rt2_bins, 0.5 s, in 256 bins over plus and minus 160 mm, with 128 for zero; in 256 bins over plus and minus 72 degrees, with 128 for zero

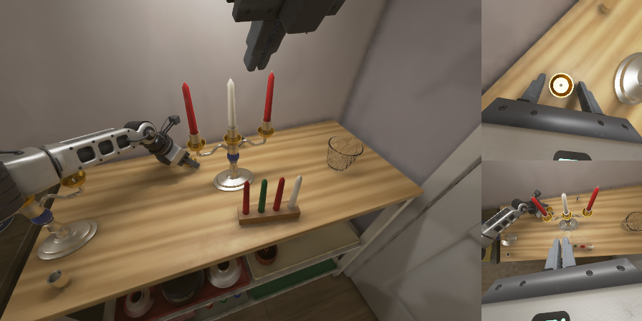R 398 -50 405, 52 19 -83, 34 -94 0, 5. L 639 128 19, 38 -41 -83, -74 -68 0, 61. Base. Head -5 43. Camera 123 -7 481, 73 -6 -68, -8 -100 0

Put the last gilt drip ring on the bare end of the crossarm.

0 128 128 128 128 128 128 238 128 128 139 128 128 128 179 128 128 128 128 128
